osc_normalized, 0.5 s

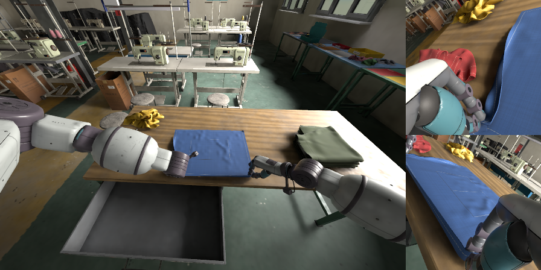R 539 -259 829, 11 19 -97, 78 59 21, 0, tips 21 49 153, 31 63 155, 8 60 154. L 554 172 825, 2 1 -100, -66 -75 -2, 0, tips 21 -56 151, 34 -65 154, 5 -64 155. Base. Head 0 45. Camera 183 0 1472, 71 0 -71, 0 -100 0

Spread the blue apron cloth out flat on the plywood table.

[-0.002, 0.001, -0.002, 0.000, 0.000, 0.000, 1.00, 0.000, 0.000, 0.000, 0.000, 0.000, 0.000, 0.000, 0.000, 0.000, -0.023, 0.095, 0.000, -0.002, 0.001, -0.012, 0.51, -0.004, 0.150, 0.022, 0.005, -0.113, 0.008, 0.005, -0.095, 0.004, 0.000, 0.000, 0.000, 0.000, 0.000]
